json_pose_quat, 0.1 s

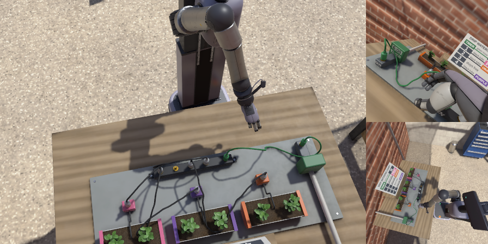R 476 21 978, 10 26 -96, 99 -13 6, 28, tips 13 19 104, 20 60 106, 5 60 105, -8 34 55. Base. Camera 987 -450 2263, -42 13 -90, 30 95 0
{"arm": {"position": [0.476, 0.021, 0.978], "rotation": [0.068, -0.742, -0.656, -0.125], "gripper": 0.028, "thumb": [0.013, 0.019, 0.104], "index": [0.020, 0.060, 0.106], "middle": [0.005, 0.060, 0.105], "ring": [-0.008, 0.034, 0.055]}, "base": [0.000, 0.000, 0.000]}

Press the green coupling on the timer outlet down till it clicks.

{"arm": {"position": [0.455, -0.046, 0.977], "rotation": [0.057, -0.812, -0.567, -0.129], "thumb": [0.013, 0.018, 0.105], "index": [0.020, 0.060, 0.105]}}
